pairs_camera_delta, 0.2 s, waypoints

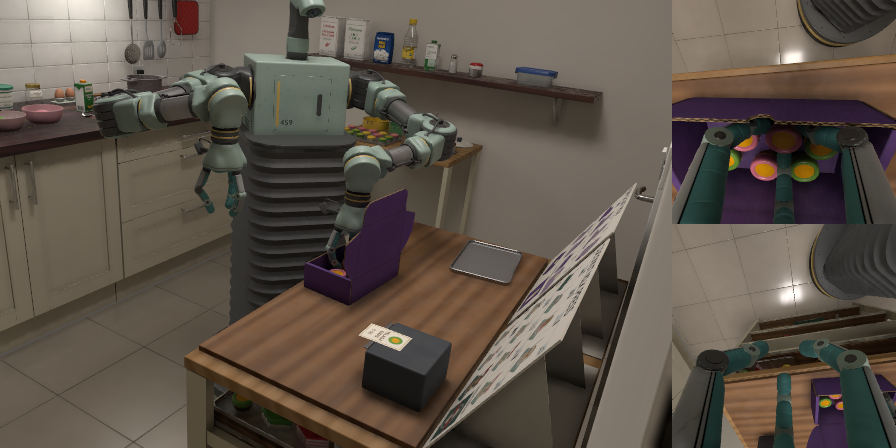R -251 -39 1311, -8 93 37, 94 -5 33, 42, tips 0 -29 147, 25 14 147, -25 15 147. L 30 94 1384, -12 94 31, 10 -30 95, 34, tips 0 25 146, 22 -13 146, -22 -12 147. Base. Camera 1454, 8 -93 -37

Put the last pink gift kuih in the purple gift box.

R: position x=+0 y=+0 z=+0 thumb thumb_x=+0 thumb_y=+0 thumb_z=+0 index index_x=+0 index_y=+0 index_z=+0 middle middle_x=+0 middle_y=+0 middle_z=+0 | L: position x=-1 y=+5 z=+2 rotation rx=-0.1 ry=+0.0 rz=+0.0 grip=-15 thumb thumb_x=+0 thumb_y=-4 thumb_z=-1 index index_x=-5 index_y=+3 index_z=-2 middle middle_x=+6 middle_y=+4 middle_z=-2 | base forward=+0 left=+0 turn_left=+0.0
